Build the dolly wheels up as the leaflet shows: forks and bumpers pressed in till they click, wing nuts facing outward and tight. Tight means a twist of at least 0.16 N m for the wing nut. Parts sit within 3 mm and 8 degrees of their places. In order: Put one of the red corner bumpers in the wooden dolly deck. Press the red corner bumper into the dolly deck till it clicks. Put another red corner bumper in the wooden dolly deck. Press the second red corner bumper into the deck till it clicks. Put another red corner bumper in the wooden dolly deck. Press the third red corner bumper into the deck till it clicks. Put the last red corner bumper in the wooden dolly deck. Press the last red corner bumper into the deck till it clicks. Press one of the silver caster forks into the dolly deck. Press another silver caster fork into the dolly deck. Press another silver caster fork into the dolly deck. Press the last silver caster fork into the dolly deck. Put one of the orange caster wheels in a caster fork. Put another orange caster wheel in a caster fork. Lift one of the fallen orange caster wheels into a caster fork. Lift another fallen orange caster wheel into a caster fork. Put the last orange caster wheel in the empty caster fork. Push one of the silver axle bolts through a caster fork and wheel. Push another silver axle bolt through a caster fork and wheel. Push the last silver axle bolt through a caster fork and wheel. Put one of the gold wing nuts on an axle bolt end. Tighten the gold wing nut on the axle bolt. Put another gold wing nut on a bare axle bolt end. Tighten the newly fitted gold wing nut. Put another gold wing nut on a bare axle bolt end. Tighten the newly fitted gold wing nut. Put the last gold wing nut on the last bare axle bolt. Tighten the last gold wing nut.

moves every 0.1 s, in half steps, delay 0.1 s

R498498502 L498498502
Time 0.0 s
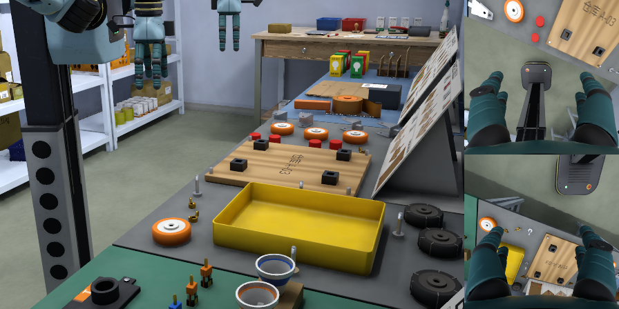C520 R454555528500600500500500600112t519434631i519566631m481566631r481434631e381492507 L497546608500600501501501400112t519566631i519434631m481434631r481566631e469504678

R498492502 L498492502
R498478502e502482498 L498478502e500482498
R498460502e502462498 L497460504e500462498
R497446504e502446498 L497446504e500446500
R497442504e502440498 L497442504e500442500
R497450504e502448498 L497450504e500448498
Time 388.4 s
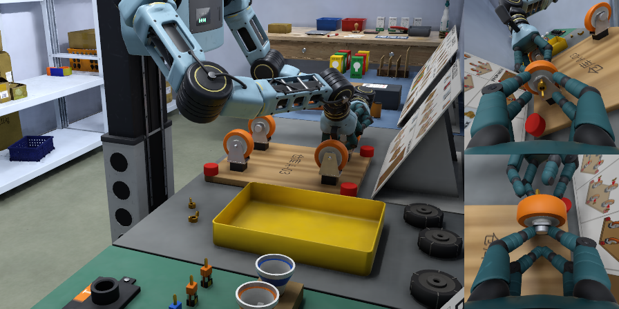C520 R567602551525577559592499462015t518485630i519516630m481505630r481496630e485554485 L576597571461513409424552540032t518524631i519476631m481476631r481526631e526569641

L498498514527494522500i500499500
L497496510533494525500
Rt500528484i500457469 L495496509534492527500
L495496509536492528500
L495498507536492528500
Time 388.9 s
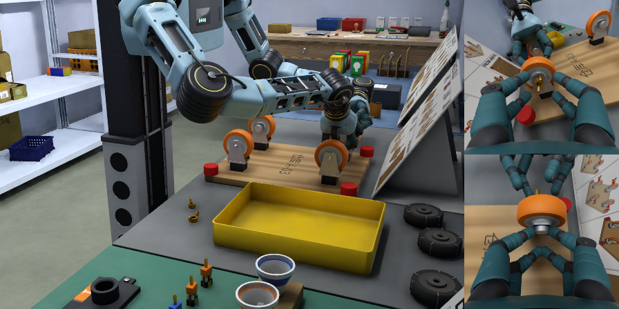C520 R567602551525577559592499462015t518485630i519516630m481505630r481496630e485554485 L575597573462525411416531544034t518525631i519475631m481475631r481525631e525569645

L495496507536492530500
L497496508536492530500
L497496508536492530500
L495498507536494528500
L495498507536494528500
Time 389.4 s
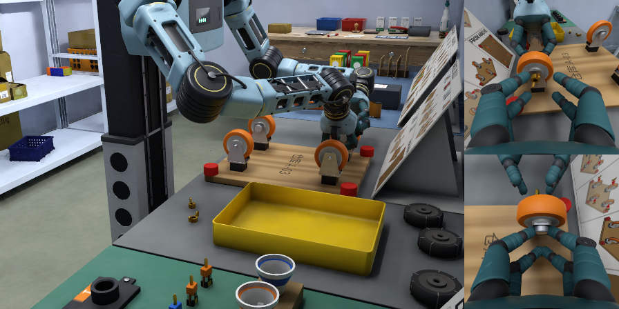C520 R567602551525577559592500462015t518485630i519516630m481505630r481496630e485554485 L575597574461539417410503544034t518525631i519475631m481475631r481525631e525568649

L493498503533494525500
L494496499529494523500
L491496491520496515500
L486496486
L473492492
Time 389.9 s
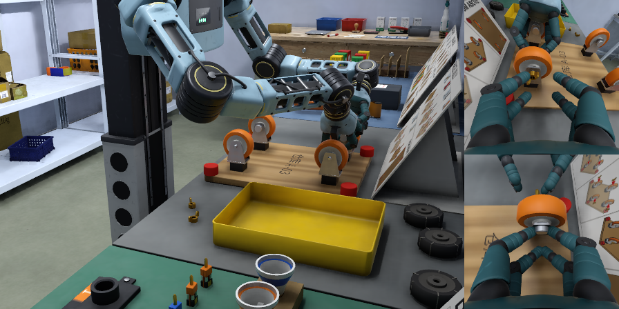C520 R567602551525577559592500462015t518485630i519516630m481505630r481496630e485554485 L574597574457548424410481539034t518525631i519475631m481475631r481525631e528566649

L461490504
L455498514
L461512514
L474530510
L487542504i500503499
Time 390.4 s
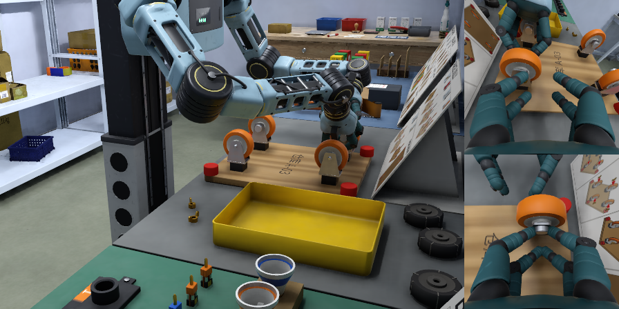C520 R567602551525577559592500462015t518485630i519516630m481505630r481496630e485554485 L567597575457549424410480538036t518525631i519472632m481475631r481525631e523568652

L502548498
L517546492i500503499
R499498504 L528534488
L535520485i500497501
L533500485i500494502
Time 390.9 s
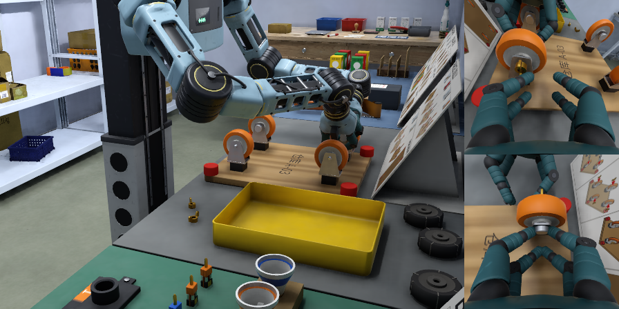C520 R567602551525577559592499461015t518485630i519516630m481505630r481496630e485554486 L569604574456548424410480539027t518525631i519482629m481475631r481525631e524568650

L526480486i500490503
L516464490i500486504
L503450494i500483505
L488446498i500481505
L475446502i500484503
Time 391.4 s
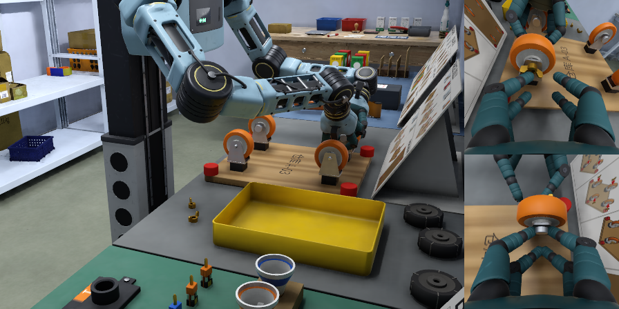C520 R567602551525577559592500461015t518485630i519516630m481505630r481496630e485554485 L573601573457549425410479538030t518525631i519478631m481475631r481525631e528567647

L465464507i500487501
L462486512
L467510515i500501499
L474528512i500507499
L487542506i500511499
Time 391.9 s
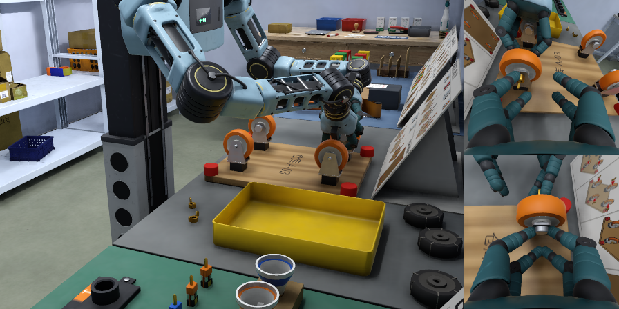C520 R567602551525577559592500461015t518485630i519516630m481505630r481496630e485554485 L567597574457549424410480538049t518525631i519460632m481475631r481525631e523568652

L500552500i500514499
L511558496i500518499
L518558491i500520499
L517530484i500520499
Li500516499
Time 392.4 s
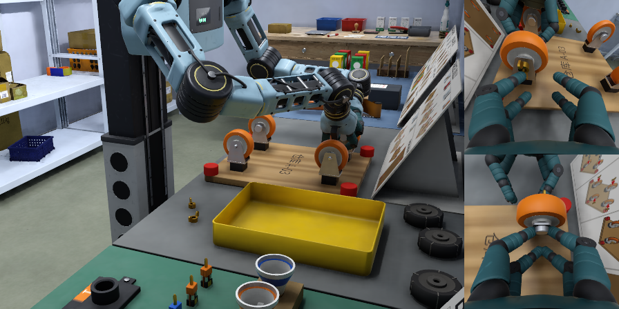C520 R567602551525577559592500462014t518485630i519516630m481505630r481496630e485554485 L570604574458548423410481538038t518525631i519470631m481475631r481525631e524568650

hold
Li500509499
Li500506499
Li500504499
L500498502i500502499
